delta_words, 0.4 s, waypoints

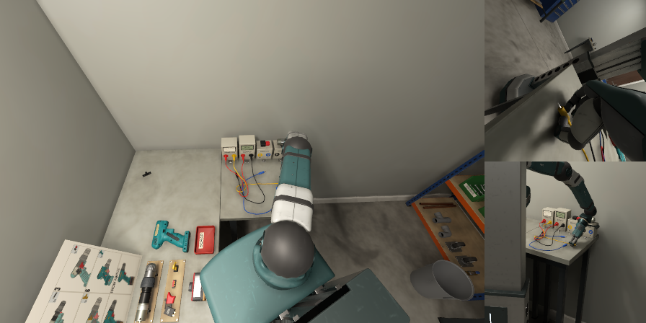R 215 953 564, -33 94 -9, 14 -5 -99, 3, tips 17 33 105, 18 58 107, 7 44 74. Base. Camera 950, 0 80 60, 100 0 0

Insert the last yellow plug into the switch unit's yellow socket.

R up 3 away 1 tipaway 0 close 3t501505498i501496499m500500495 B500500500
